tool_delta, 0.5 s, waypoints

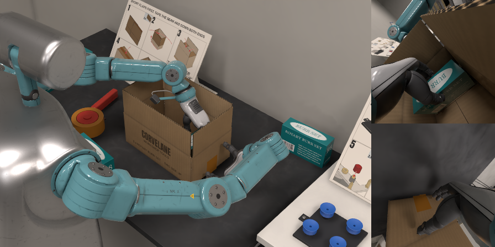R 100 1129 1196, -52 30 80, -44 71 -55, 86, tips 15 -4 125, 21 97 125, 4 97 125. L 35 1108 1264, 1 100 1, -73 0 69, 45, tips 15 -14 125, 21 -74 125, 5 -74 126. Base. Camera 1984, 0 64 77, 100 0 0

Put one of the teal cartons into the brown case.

R500500500500500500501t500500500i500500500m500500500 L500501499500500500515t500505500i500492500m500490499 B500500500
